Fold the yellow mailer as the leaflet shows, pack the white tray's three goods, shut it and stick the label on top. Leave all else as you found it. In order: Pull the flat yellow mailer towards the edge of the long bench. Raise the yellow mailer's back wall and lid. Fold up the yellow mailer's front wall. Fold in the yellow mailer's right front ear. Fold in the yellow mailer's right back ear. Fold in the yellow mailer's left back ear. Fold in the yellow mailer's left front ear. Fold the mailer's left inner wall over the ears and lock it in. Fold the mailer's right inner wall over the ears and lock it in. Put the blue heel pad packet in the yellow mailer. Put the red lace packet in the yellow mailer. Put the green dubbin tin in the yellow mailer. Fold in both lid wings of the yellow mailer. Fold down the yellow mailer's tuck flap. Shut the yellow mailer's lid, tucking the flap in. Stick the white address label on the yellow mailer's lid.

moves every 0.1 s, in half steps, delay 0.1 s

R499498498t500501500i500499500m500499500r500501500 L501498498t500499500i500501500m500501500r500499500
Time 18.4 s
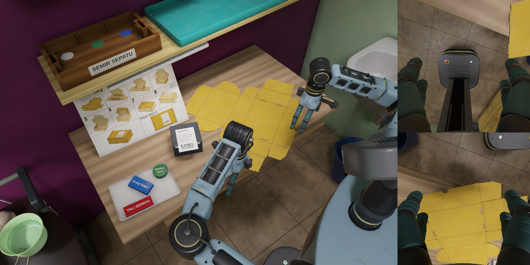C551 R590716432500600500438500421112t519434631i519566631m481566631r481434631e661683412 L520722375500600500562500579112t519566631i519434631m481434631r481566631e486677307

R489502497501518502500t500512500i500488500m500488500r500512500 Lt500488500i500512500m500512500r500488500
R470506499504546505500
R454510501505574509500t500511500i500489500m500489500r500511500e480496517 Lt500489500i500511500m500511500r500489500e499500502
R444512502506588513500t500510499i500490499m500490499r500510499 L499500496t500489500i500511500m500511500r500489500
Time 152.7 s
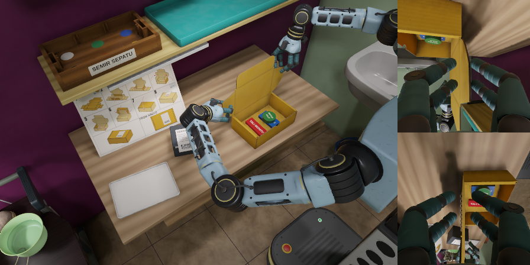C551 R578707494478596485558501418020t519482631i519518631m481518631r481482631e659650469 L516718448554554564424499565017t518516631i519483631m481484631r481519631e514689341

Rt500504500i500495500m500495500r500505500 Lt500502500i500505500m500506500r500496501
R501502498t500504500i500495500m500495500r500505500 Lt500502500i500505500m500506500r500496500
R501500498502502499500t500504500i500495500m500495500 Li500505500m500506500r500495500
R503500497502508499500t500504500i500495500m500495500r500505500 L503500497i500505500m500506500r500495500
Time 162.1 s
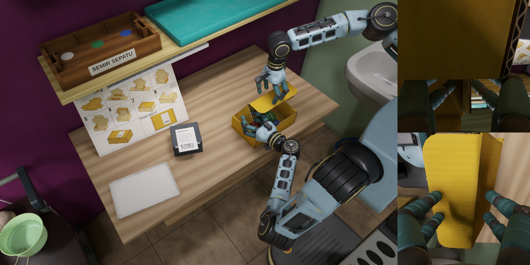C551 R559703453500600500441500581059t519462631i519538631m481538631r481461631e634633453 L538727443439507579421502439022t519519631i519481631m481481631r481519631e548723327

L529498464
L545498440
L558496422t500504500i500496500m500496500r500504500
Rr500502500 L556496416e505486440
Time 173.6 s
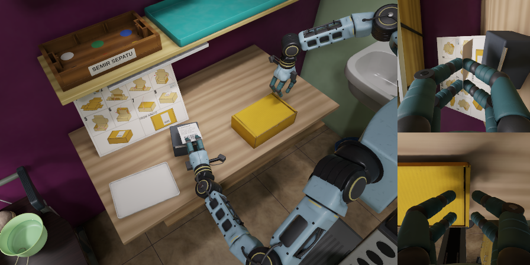C551 R577723477500600500582500557021t519482631i519519631m481519631r481481631e648641464 L485720414474507596503600493000t519504631i519493631m481493630r481505630e535698294

L629494559493486498500
L629496561493486498500
L632496562493488498500
L632496562493488498500e569576563
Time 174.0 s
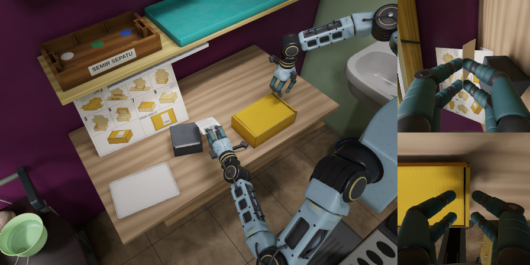C551 R577723477500600500582500557021t519482631i519519631m481519631r481481631e648641464 L505719423466512593505599490000t519504631i519493631m481493630r481505630e543708297

L632496562493488498500e580574572
L632496562493486498500e593570580
L632496562495486497500e608562586
L632498562495486497500
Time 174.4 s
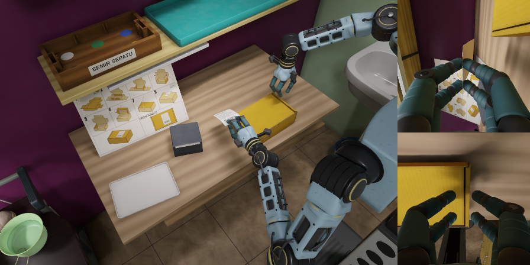C551 R577723477500600500582500557021t519482631i519519631m481519631r481481631e648641464 L528719434458516589508599486000t519504631i519493631m481493630r481505630e561724312

L631498560495486497500
L631498560496486499500
L629496559496486499500e621506580
L624496558496486499500e597498577
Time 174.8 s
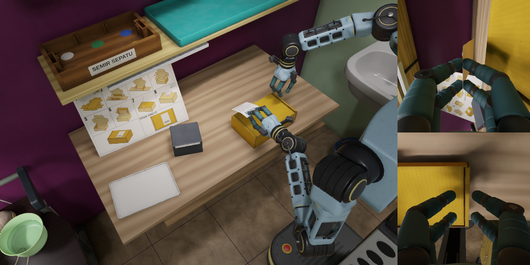C551 R577723477500600500582500557021t519482631i519519631m481519631r481481631e648641464 L549719445451519585510598484000t519504631i519493631m481493630r481505630e582728326

L607496551498488499500e568494567
L586496541498490501500e538494555
L556496525e515498537
L528498510500498500500
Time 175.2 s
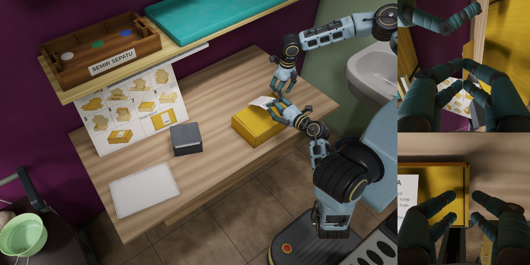C551 R577723478500600500582500557021t519482631i519519631m481519631r481481631e648641464 L565718452445521581512598483000t519504631i519493631m481493630r481505630e591727334

hold
hold
hold
hold
hold
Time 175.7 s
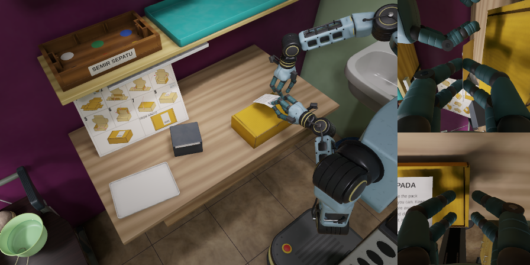C551 R577723478500600500582500557021t519482631i519519631m481519631r481481631e648641464 L568718454444521580512598483000t519504631i519493631m481493630r481505630e591727336

R499498496
L499500496
hold
hold
R499498498
